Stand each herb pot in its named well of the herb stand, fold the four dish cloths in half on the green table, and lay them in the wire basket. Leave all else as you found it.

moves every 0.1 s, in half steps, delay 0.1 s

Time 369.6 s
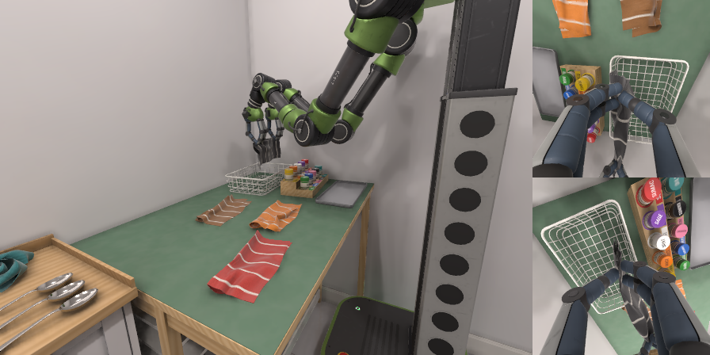C514 R512526564509599494573490433001t500489646i512507647m488507647e581518520 L490526522509599495413510548000t500504644i512493647m488491645e538511451

B507478498
B504486499
hold
hold
hold
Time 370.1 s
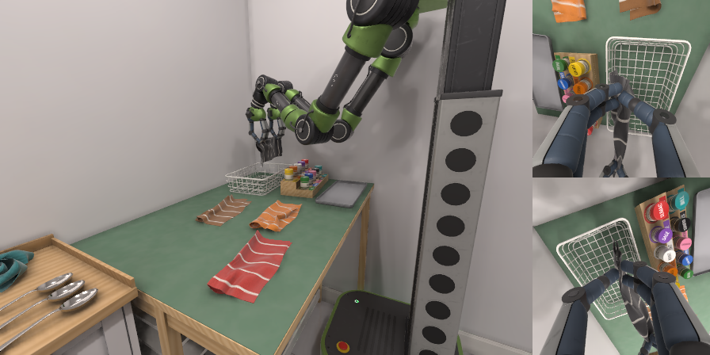C514 R514526571509599494573490432001t500489646i512507647m488507647e583518527 L491526529509599494413510549000t500504644i512493647m488491645e540511458

hold
hold
hold
hold
hold
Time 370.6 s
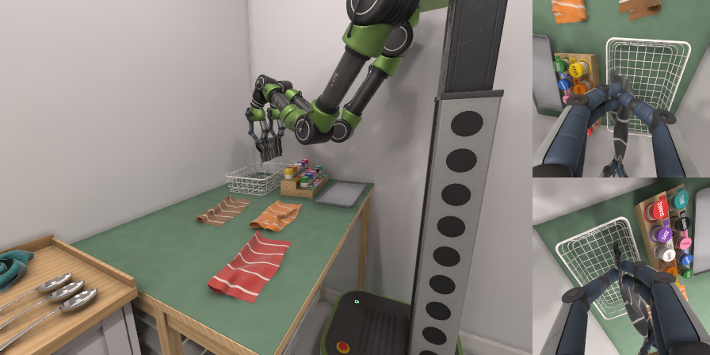C514 R513526571509599494573490432001t500489646i512507647m488507647e583518527 L491526529509599495413510549000t500504644i512493647m488491645e540511458

hold
hold
hold
hold
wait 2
R502508496 L502506496
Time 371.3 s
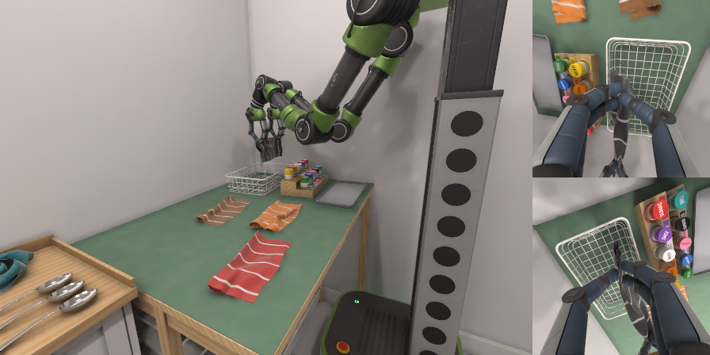C514 R513526570509599494573490432001t500489646i512507647m488507647e583518527 L491526528509599495413510549000t500504644i512493647m488491645e540511458

R505518494499498498500 L502518496501500502500
R509538491 L503536493502500503500
R510554490499496496500 L503550490
R512566489499496496500 L505560489503500505500
R512570486498496494500 L507560490
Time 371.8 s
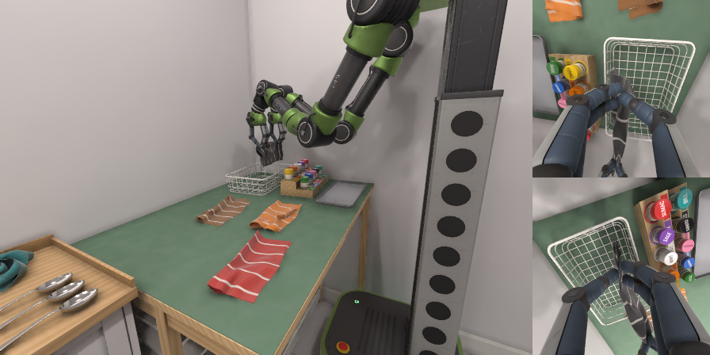C514 R515533569511599494574488434001t500489646i512507647m488507647e586520525 L491532528508600495413509549000t500504644i512493647m488491645e542513455

R514570488498498494500 L509556489
R514568488 L512550489
R515566490499500496500 L512546489
R510566490499500496500 L511544492
R502560496499500496500 L500546497
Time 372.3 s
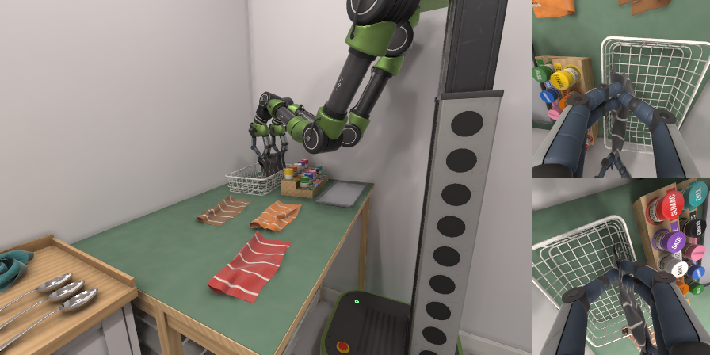C514 R517547567514599493574484435001t500489646i512507647m488507647e592523522 L493544526506600496413507549000t500504644i512493647m488491645e545518450

R491554501497500495500 L490550503
R481548508497500495500 L477552509501500502500
R475544513497500495500 L470552514
R472542515498500494500 L466550514
R472540515498498494500 L464548515
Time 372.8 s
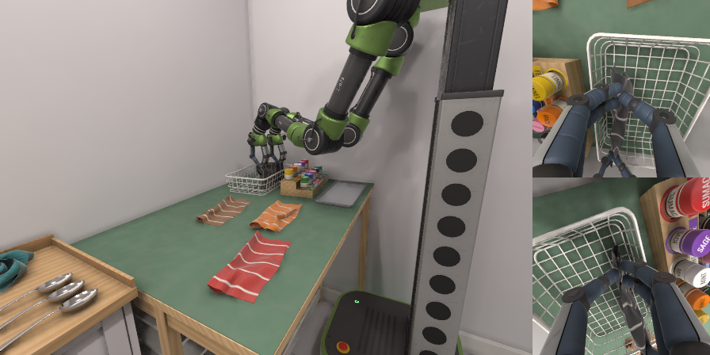C514 R514559568518598490574480436001t500489646i512507647m488507647e591523522 L490555528506600496413507549000t500504644i512493647m488491645e545519449

R470540514497498495500 L464548515
R470540514497498495500 L464548515
R470540514497500495500 L466550514
R473540514498500494500 L466548517504500502500
R472538515498500494500 L464548515
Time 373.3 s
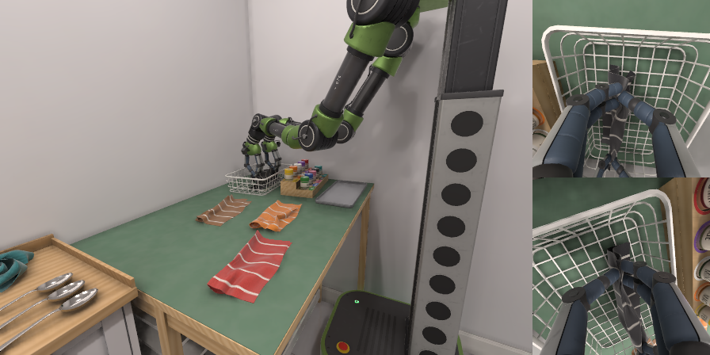C514 R508568572523597488573475437001t500489646i512507647m488507648e585519525 L483565531506600497413507549000t500504644i512493647m488491645e542516451

R472536515 L464546515
R472534512498500497500 L466542514
R474530511498500497500 L470536514502498503500
R478522511 L475528510
R484516509 L481522508501500504500
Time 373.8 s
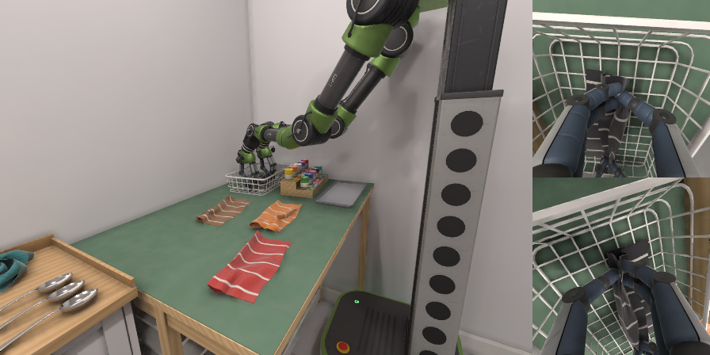C514 R502576575527595486572470437001t500489646i512507647m488507648e577514529 L476575535505600498413505549000t500504644i512493647m488491645e537512455

R491508504500500500500 L488512504
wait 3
R502498499
Rt500518491 Li500514494
Rt500511494i500493496m500492495 Lt500493496i500508496m500503499
Rt500496498i500507498m500507498 Lt500506500i500496499m500495501
Rt500486500i500517499m500517499 Lt500515501i500488500m500490502
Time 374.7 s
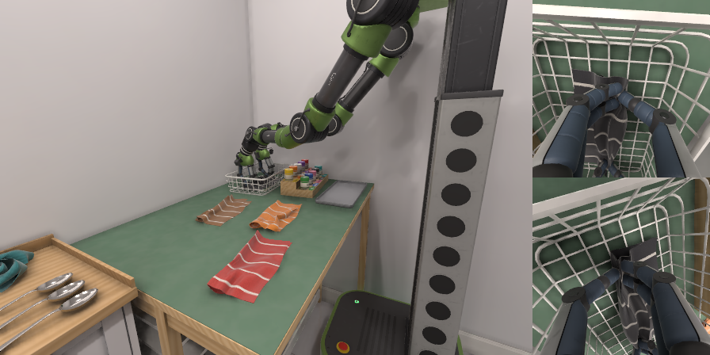C514 R500577576527595486572470438001t500489645i512507647m488507648e574511531 L474577536503600498413504549000t500504644i512493647m488491645e536510457

Rt500483501i500518500m500519500 Lt500517502i500486501m500489502
Rt500487501m500514501 Lt500513501m500492501
Rt500495500i500506500m500506500 Lt500505500i500495500m500497500
Rt500499500 Lt500501500m500499500
hold
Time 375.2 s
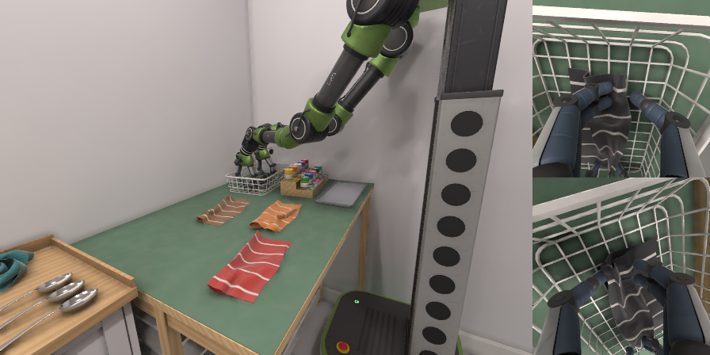C514 R500577576527595486572470438034t500474645i512525646m488525647e574511531 L473577536503600498413504549025t500521645i512480647m488480646e536510457

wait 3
R500496497 L502496499
R500490497 L502490499
R502480499501500502500 L503480498
R502470499502500503500 L503470498
R503464498503500505500 L504464495
R502458496505500507500 L505460494
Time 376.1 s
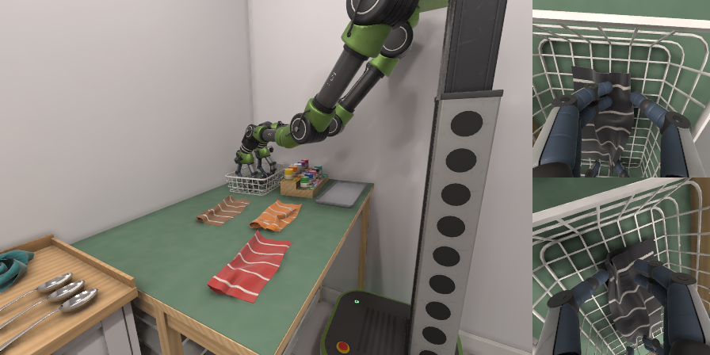C514 R500574576526596487573472437035t500474645i512525646m488525646e575512531 L474573536503600498413503549025t500521646i512480647m488480646e536510457

R502456496505500507500 L506458491
R503448490504498509500 L509450489500498500500
R505440487506498513500 L511440485500496500500
R506428481507496517500 L515430480499494498500
R508424480509496516500 L516422474499494498500
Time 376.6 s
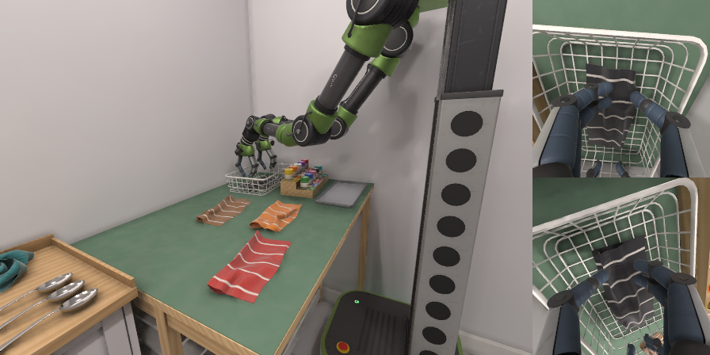C514 R500564575519598490575479437035t500474645i512525646m488525646e578515529 L475564534503600498412503548025t500521646i512480647m488480646e537512455

R508420480507496517500 L516422474499494498500
R506424481509496516500 L516424474499496498500
R506440484506498513500 L512440479499496498500
R504456488504498509500 L508456484
L506476491499498498500
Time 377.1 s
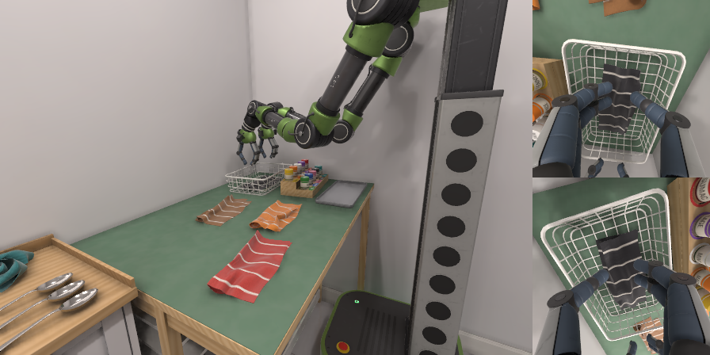C514 R501549571508600496578492438035t500474645i512525646m488525646e584519525 L478549530504600498411504544025t500521646i512480647m488480646e539514453

hold
R502496496
hold
R500498497501500502500
hold
R502498499
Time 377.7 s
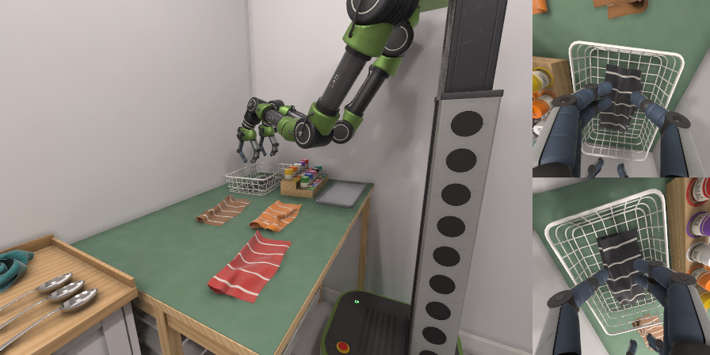C514 R501547571506600497578493438035t500474645i512525646m488525646e584519524 L479547529505600498410505544025t500521646i512480647m488480646e539514453

hold
R500498493t500501500 L498498494t500502500i500498500m500498500
R495498486t500505499i500497500m500496500 L494500485
R485500469500498500500t500503500i500498500m500497500 L487500468500498500500
R474500450500494500500t500504499i500497500 L477502447500496500500
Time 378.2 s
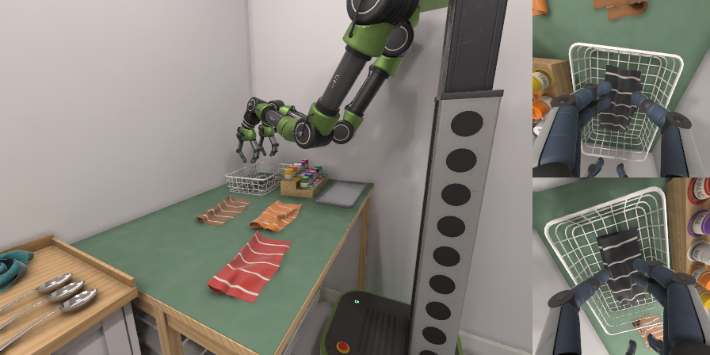C514 R501547570506600497579493438031t500476645i512524646m488524646e584519524 L478547528505600498410505544028t500523646i512478647m488478647e539514453

R464502428501492502500t500509497i500493498m500493498 L468502427501494502500
R454502410501490502500t500501500i500499500m500499500 L460504408501492502500
R448504399501490502500t500504499i500497499m500495499 L456504396501490502500
R447504393500490503500t500495502i500502501m500503501 L453504391501490502500
R445504392500490503500i500502501 L453504389500490500500
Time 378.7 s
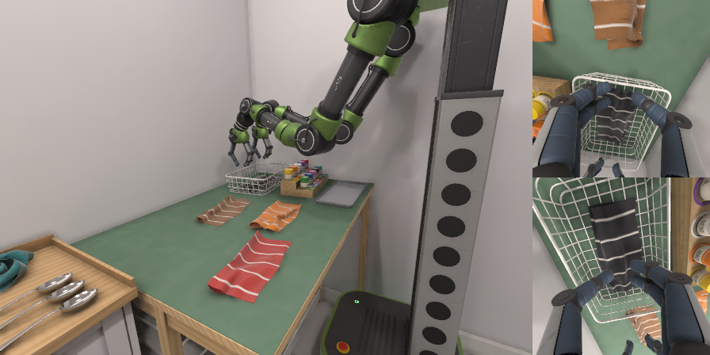C514 R492548554506600498582494443021t500481644i512520645m488519646e582519519 L470548511504600499408504539028t500523646i512478647m488478647e539518444

R445504392500488503500m500503501 L452504390498490501500
R444504393500488503500 L452504390498490501500
R444504393500488503500 L453504391500490503500
R444504393500490503500 L451504390500490503500
R447504393501490504500 L453504391500490503500
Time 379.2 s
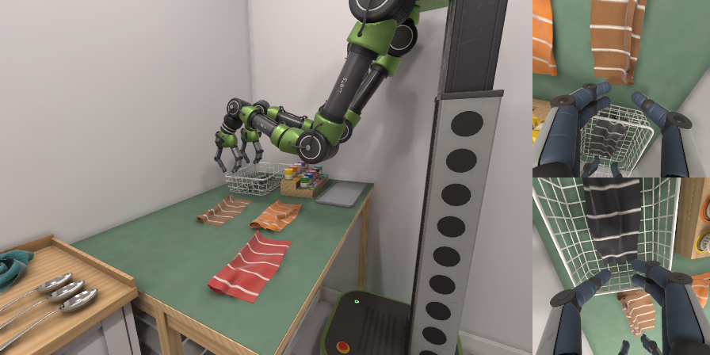C514 R480549531504600498587495450028t500477645i512522646m488522647e576517512 L460549488503600499405503532028t500523646i512478647m488478647e538522434

R447502393501490504500 L453504391500490503500
R447504393500488503500 L453504391500490503500
R446506396500488503500 L454506393501492502500
R450512401501488502500 L457514398500492500500
R455522412502490503500 L464524411500492500500
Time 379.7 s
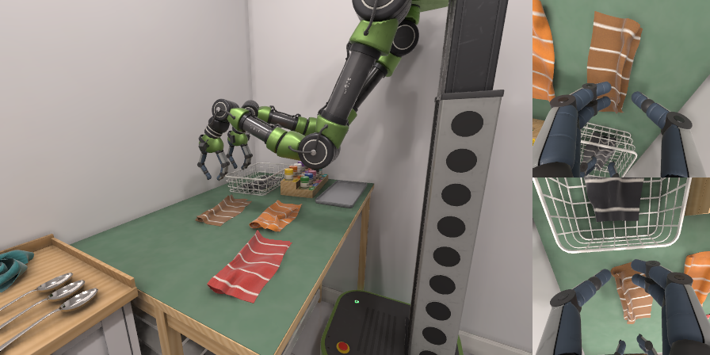C514 R468551509503600499590497457028t500477645i512522646m488522647e568512504 L449551466502600500403502526028t500523646i512478647m488478647e538524425

R465534429501492504500 L472536426500492503500
R475546447500492503500 L481546445
R482556461500494503500 L488554459500496503500
R485560469500494503500 L494560470
R488564472500494503500 L495564476500496503500
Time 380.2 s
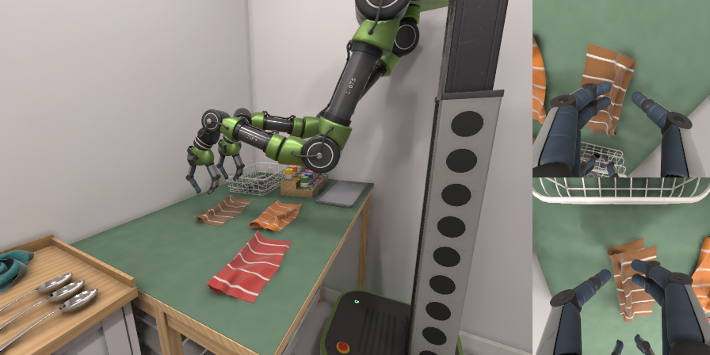C514 R461560495501600500593499463028t500477645i512522646m488522647e563508498 L444560452501600500402501522028t500523646i512478647m488478647e539525419

R491558477 L497558478
R494546485 L498544484
R497528490500498503500 L500528490
hold
hold
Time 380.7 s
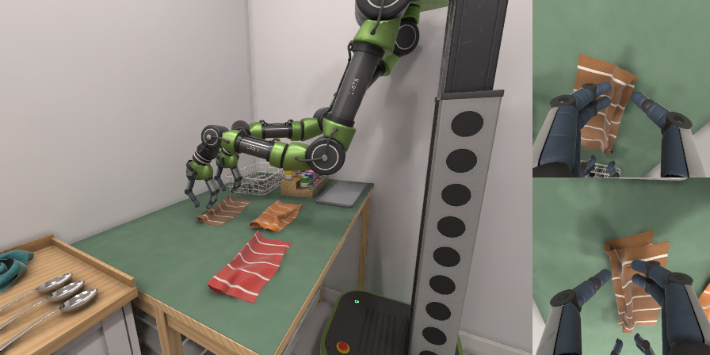C514 R459570491500600500594500465028t500477645i512522646m488522647e561506496 L443570448500600500402500520028t500523646i512478647m488478647e541526417

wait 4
R502496503 L503496500
hold
hold
hold
R502502499t500504500i500497500m500496500 L498504504t500499500
R500508497i500496500m500495500 L493510507500500497500t500496499i500503499m500503499
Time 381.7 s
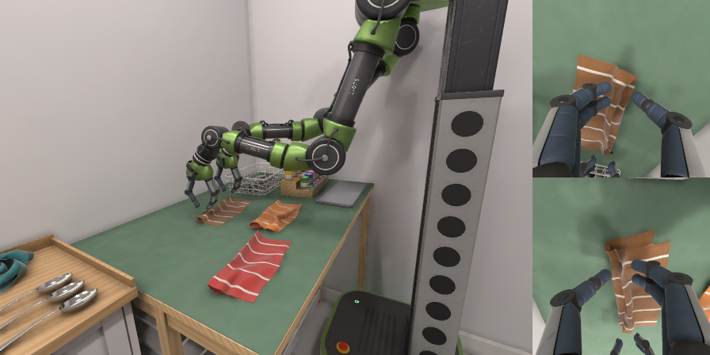C514 R459570491500600500594500466028t500477645i512522646m488522647e561506496 L443570448500600500402500520028t500523646i512478647m488478647e542526417

R498516494500500497500t500505500i500496500 L485516513498498494500t500499500i500501500m500501500
R499522491t500501500i500499500m500499500 L482522515499498491500
R499522491t500506498i500496499m500495498 L483524514
R501522494t500502500i500499500m500498500 L490522510499500496500
R500518497t500506498i500496499m500495499 L496520505
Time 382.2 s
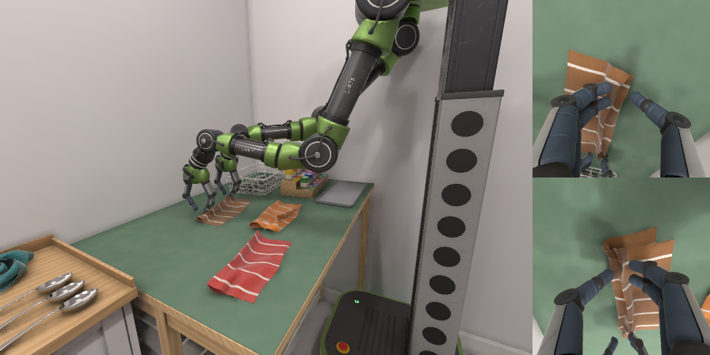C514 R458574490501600500594499466018t500482645i512518646m488517646e559504495 L440574450504600499402504519026t500522645i512479646m488479646e537524419

R503520500t500498501i500500501m500501501 L501518502
R503520500 L503520500
R503520500 L503520500
R503518500 L503518500
R503514500 L501516502
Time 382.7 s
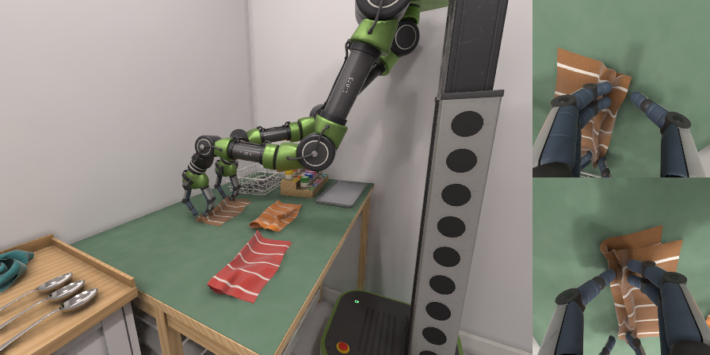C514 R458578490501600500594499466016t500483645i512517647m488516646e557502495 L439579451505600499402505519026t500522645i512479647m488479646e535524420

R503510500
L503504500
hold
hold
Rt500504500i500495500m500496500 Lt500496500i500504500m500504500
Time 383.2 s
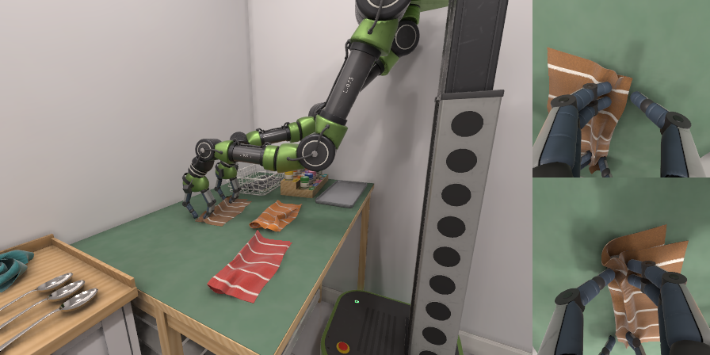C514 R458581490501600500594499466017t500482645i512517647m488516647e557501494 L439581451505600499402505519026t500522645i512479647m488479646e535524420

Rm500495500 Lt500495500i500505500m500505500
Rt500505500i500494500m500495500 Li500505500
Rt500505500i500494500m500495500 Lt500495500i500505500m500505500
Rt500505500i500494500m500495500 Lt500495500i500505500m500505500
Rt500505500i500494500m500495500 Lt500495500i500505500m500505500
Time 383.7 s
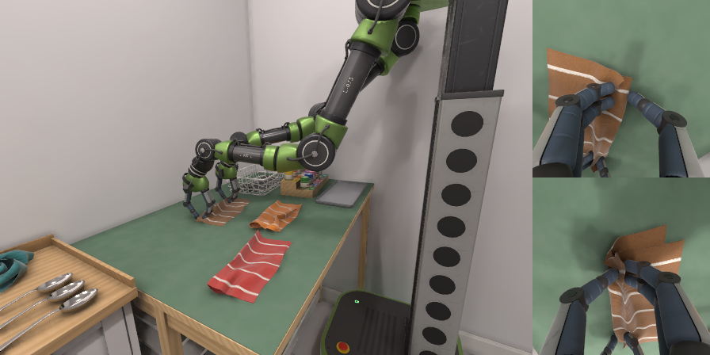C514 R458581490501600500594499466005t500488645i512511647m488510647e557501494 L439581451505600499402505519016t500516646i512484647m488485647e536524420

Rt500505500i500494500m500494500 Lt500495500i500505500m500505500
Rt500505500i500493500m500494500 Lt500495500i500505500m500505500
Rt500506499i500493499m500494499 Lt500495500i500505500m500505500
Rt500503499i500496499m500497499 Lt500495500i500506500m500505500
Rt500510496i500491496m500492497 Lt500494500i500506500m500505500
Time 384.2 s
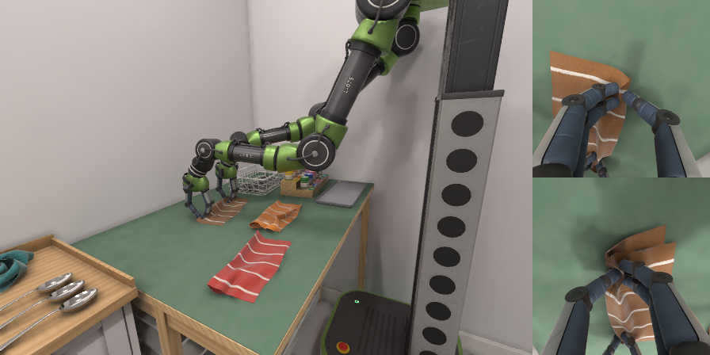C514 R458580489501600500594499466000t500491647i512506648m488506648e557501494 L439581451505600499402505519003t500510646i512489647m488491647e535524420

Rt500516492i500486493m500487494 Lt500494500i500506500m500505500
Rt500520489i500483491m500484492 Lt500494499i500502499m500506500
Ri500484492 Lt500497498i500504498m500504499
Rt500519490 Lt500490495i500509496m500508496
Lt500484492i500514495m500512494
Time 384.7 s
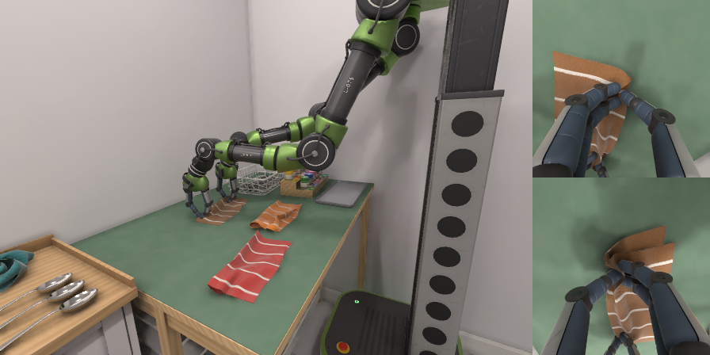C514 R458580489501600500594499466000t500492646i512505648m488505647e556501494 L439581451505600499402505519000t500507646i512492647m488494647e535524420

Lt500479489i500517493m500516492
Li500516493
hold
Lt500481490
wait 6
R504496502 L502496499
R504492502 L502492499
R503486500 L503486500
R503482500 L503482500
R503474500 L506474501
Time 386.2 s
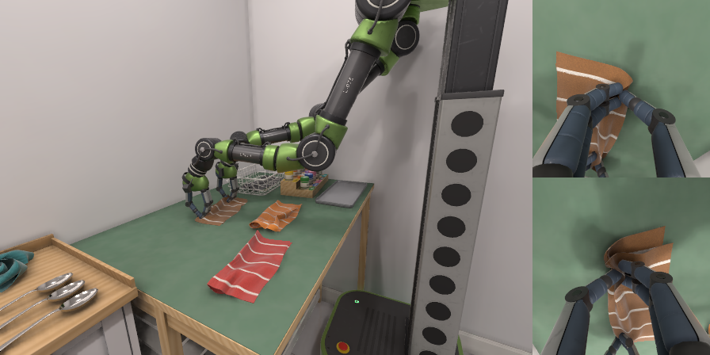C514 R458580490501600500594499466000t500492646i512505648m488505647e557502495 L439580451505600499402505519000t500506646i512494647m488494647e535524420

R504470502 L506470501
R504470502 L506468501
R504474502 L506474501
L503482500
R503490500
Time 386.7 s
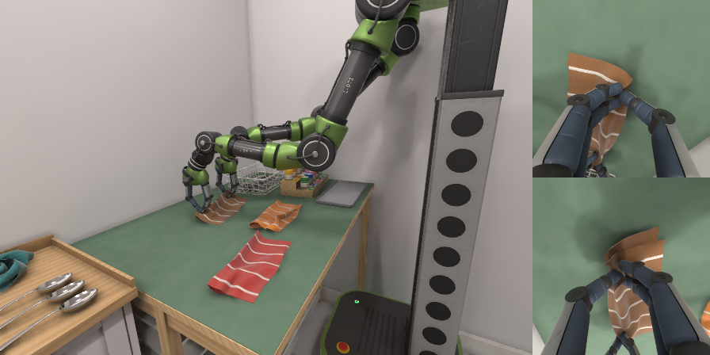C514 R458575490501600500594499466000t500492646i512505648m488505647e559504495 L439575451505600499402505519000t500506646i512493647m488494647e536524420

R503496500
hold
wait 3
R503488500 L503488500
R506476501 L506476501
R507456500499502498500 L506456501500498500500
